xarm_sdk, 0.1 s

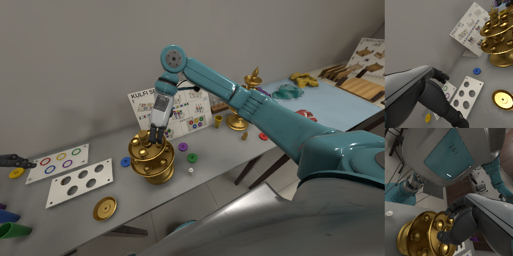R 404 -55 280, 14 17 -97, -77 64 0, 42, tips 15 18 124, 24 75 125, 7 75 125. L 398 334 281, 0 0 -100, -93 37 1, 96, tips 15 12 123, 24 -106 124, 6 -106 126. Base. Head -26 49. Camera 115 -33 617, 59 -28 -75, -43 -90 0
right.set_servo_cartesian([403.7, -55.4, 280.5, -179.9, 13.0, -129.4])
right.set_gripper_position(371)
right.move_thumb(14.9, 18.4, 124.0)
right.move_index(24.1, 75.3, 125.4)
right.move_middle(6.8, 75.1, 125.2)
left.set_servo_cartesian([398.2, 333.9, 281.0, 179.7, 0.1, -111.7])
left.set_gripper_position(850)
left.move_thumb(14.9, 12.3, 123.0)
left.move_index(24.2, -105.7, 124.2)
left.move_middle(6.1, -105.9, 125.6)
base.move(0.0, 0.0, 0.0)
head.move(-25.5, 48.9)

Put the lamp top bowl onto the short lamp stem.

right.set_servo_cartesian([404.0, -87.7, 287.8, -180.1, 11.3, -145.2])
right.set_gripper_position(372)
right.move_thumb(15.0, 18.1, 124.1)
right.move_index(23.9, 76.1, 125.2)
right.move_middle(6.8, 75.0, 125.1)
left.set_servo_cartesian([389.3, 316.6, 235.2, 179.6, 0.1, -120.4])
left.move_thumb(15.0, 12.2, 122.6)
left.move_index(24.1, -105.5, 124.3)
left.move_middle(6.0, -106.1, 125.6)
base.move(0.0, 0.1, 0.0)
head.move(-25.4, 48.9)
